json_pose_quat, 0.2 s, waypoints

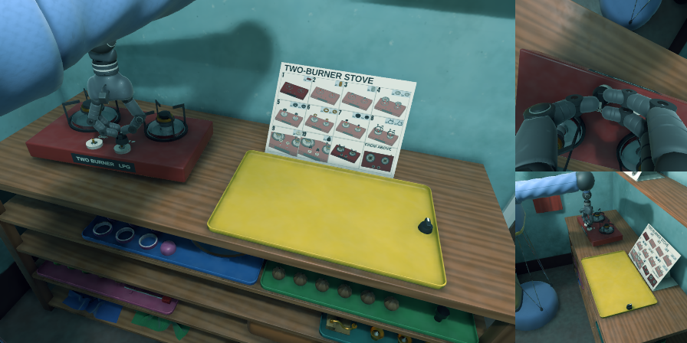R 686 59 141, -2 -1 -100, -39 92 0, 4, tips 0 -15 159, 15 12 160, -15 12 160. Base. Camera 14 -562 677, 75 24 -61, 33 -94 5
{"arm": {"position": [0.686, 0.059, 0.141], "rotation": [0.008, 0.201, -0.980, 0.003], "gripper": 0.004, "thumb": [0.000, -0.015, 0.159], "index": [0.015, 0.012, 0.160], "middle": [-0.015, 0.012, 0.160]}, "base": [0.000, 0.000, 0.000]}

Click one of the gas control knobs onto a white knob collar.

{"arm": {"position": [0.694, 0.111, 0.140], "rotation": [0.003, 0.141, -0.990, 0.001], "gripper": 0.000, "thumb": [0.000, -0.005, 0.153], "index": [0.015, 0.005, 0.156], "middle": [-0.015, 0.005, 0.156]}}
